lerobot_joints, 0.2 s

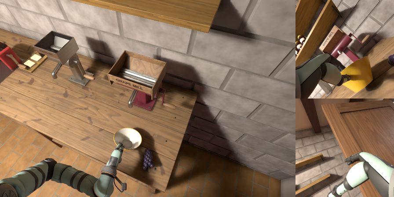R joints 72 73 -7 141 -141 65 -66, 313 -88 631, 23 97 -5, 89 -19 42, 81, tips 13 -10 103, 18 89 104, 3 90 105. L joints 3 32 -31 124 -9 -124 120, 391 345 93, 40 53 -74, -44 -60 -67, 1, tips 10 -34 103, 14 -47 104, 4 -49 106. Torso joints 354. Camera 420 69 908, 20 51 -84, 92 -39 -2
{"right_j1.pos": 72.3, "right_j2.pos": 73.3, "right_j3.pos": -6.8, "right_j4.pos": 140.8, "right_j5.pos": -140.5, "right_j6.pos": 65.1, "right_j7.pos": -66.1, "right_grip.pos": 100, "right_thumb_x.pos": 12.6, "right_thumb_y.pos": -10.3, "right_thumb_z.pos": 103.3, "right_index_x.pos": 17.8, "right_index_y.pos": 89.0, "right_index_z.pos": 104.3, "right_middle_x.pos": 3.4, "right_middle_y.pos": 89.6, "right_middle_z.pos": 105.3, "left_j1.pos": 3.0, "left_j2.pos": 31.9, "left_j3.pos": -31.1, "left_j4.pos": 123.7, "left_j5.pos": -9.4, "left_j6.pos": -123.7, "left_j7.pos": 119.7, "left_grip.pos": 1, "left_thumb_x.pos": 10.1, "left_thumb_y.pos": -34.3, "left_thumb_z.pos": 103.3, "left_index_x.pos": 14.1, "left_index_y.pos": -46.9, "left_index_z.pos": 104.4, "left_middle_x.pos": 4.1, "left_middle_y.pos": -48.7, "left_middle_z.pos": 105.6, "t1.pos": 354.2}

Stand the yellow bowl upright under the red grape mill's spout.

{"right_j1.pos": 72.3, "right_j2.pos": 73.2, "right_j3.pos": -6.8, "right_j4.pos": 140.8, "right_j5.pos": -140.6, "right_j6.pos": 65.1, "right_j7.pos": -66.1, "right_grip.pos": 100, "right_thumb_x.pos": 12.6, "right_thumb_y.pos": -10.3, "right_thumb_z.pos": 103.3, "right_index_x.pos": 17.8, "right_index_y.pos": 89.0, "right_index_z.pos": 104.3, "right_middle_x.pos": 3.4, "right_middle_y.pos": 89.6, "right_middle_z.pos": 105.3, "left_j1.pos": 4.1, "left_j2.pos": 34.6, "left_j3.pos": -28.0, "left_j4.pos": 122.7, "left_j5.pos": -7.2, "left_j6.pos": -120.7, "left_j7.pos": 118.2, "left_grip.pos": 0, "left_thumb_x.pos": 16.9, "left_thumb_y.pos": -57.6, "left_thumb_z.pos": 91.5, "left_index_x.pos": 16.8, "left_index_y.pos": -32.7, "left_index_z.pos": 98.1, "left_middle_x.pos": 4.2, "left_middle_y.pos": -38.0, "left_middle_z.pos": 99.4, "t1.pos": 354.4}
